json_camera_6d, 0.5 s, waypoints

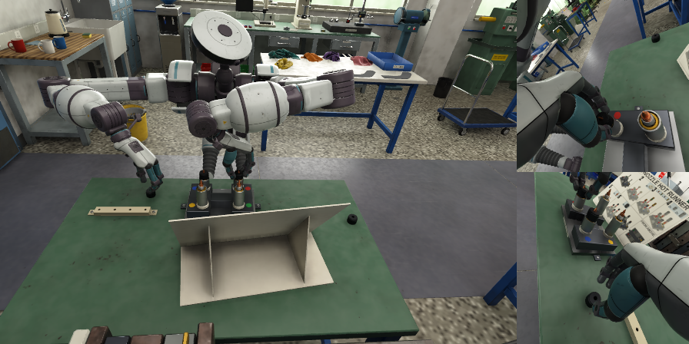R -390 35 1027, -6 81 59, 81 39 -45, 39, tips 21 29 153, 34 88 155, 9 88 154. L -71 2 1008, -6 80 59, -83 29 -48, 22, tips 23 -37 152, 34 -80 154, 9 -80 154. Base. Camera 717, 6 -81 -58
{"right": {"position": [-0.390, 0.035, 1.027], "rotation": [0.587, -0.446, 0.676, 0.807, 0.387, -0.446], "gripper": 0.039, "thumb": [0.021, 0.029, 0.153], "index": [0.034, 0.088, 0.155], "middle": [0.009, 0.088, 0.154]}, "left": {"position": [-0.071, 0.002, 1.008], "rotation": [0.562, 0.516, -0.647, -0.825, 0.295, -0.482], "gripper": 0.022, "thumb": [0.023, -0.037, 0.152], "index": [0.034, -0.080, 0.154], "middle": [0.009, -0.080, 0.154]}, "base": [0.000, 0.000, 0.000]}

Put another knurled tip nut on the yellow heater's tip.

{"right": {"position": [-0.390, 0.034, 1.027], "rotation": [0.596, -0.436, 0.674, 0.800, 0.390, -0.456], "gripper": 0.039, "thumb": [0.022, 0.028, 0.154], "index": [0.034, 0.088, 0.154], "middle": [0.009, 0.088, 0.154]}, "left": {"position": [-0.071, 0.003, 1.007], "rotation": [0.751, 0.423, -0.507, -0.658, 0.409, -0.632], "gripper": 0.027, "thumb": [0.023, -0.035, 0.153], "index": [0.034, -0.082, 0.154], "middle": [0.009, -0.082, 0.154]}, "base": [0.000, 0.000, 0.000]}
